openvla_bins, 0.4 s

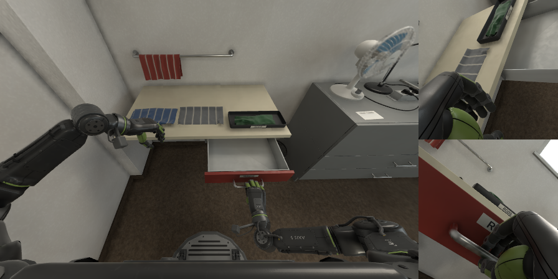R 184 236 680, 0 -7 100, 1 -100 -7, 4, tips 15 44 123, 21 62 125, 4 64 125, -12 65 121, -27 60 109. L -209 12 548, 6 60 80, -70 59 -39, 26, tips 15 -26 124, 21 -67 125, 4 -67 125, -12 -67 122, -28 -70 109. Base. Head 0 49. Camera 1358, 0 -66 -75

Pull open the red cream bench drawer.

128 130 126 128 128 128 0 128 128 128 128 128 128 128 128 128 128 128 128 128 128 128 128 128 128 128 128 128 69 128 128 128 128 128 128 128 128 128 128 128 128 128 128 128 128 128 128 128 128
